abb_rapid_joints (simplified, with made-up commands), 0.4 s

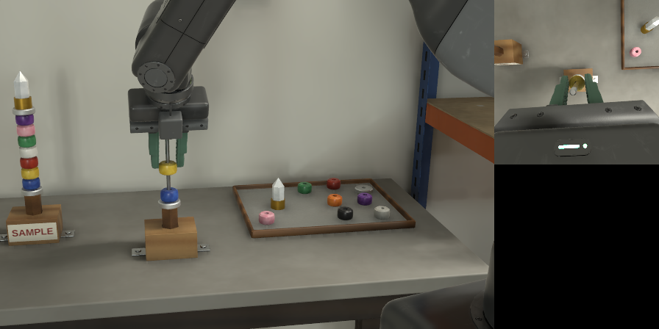R joints -29 51 89 -41 26 -105, 644 198 156, 43 -8 -90, -19 -98 0, 27. Torso joints 527. Camera -311 465 465, 88 -37 -31, -38 -92 0
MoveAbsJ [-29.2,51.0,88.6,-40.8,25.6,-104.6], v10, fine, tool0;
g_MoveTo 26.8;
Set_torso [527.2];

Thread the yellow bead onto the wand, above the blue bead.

MoveAbsJ [-28.8,53.8,89.4,-46.2,22.9,-99.1], v80, fine, tool0;
g_MoveTo 38.8;
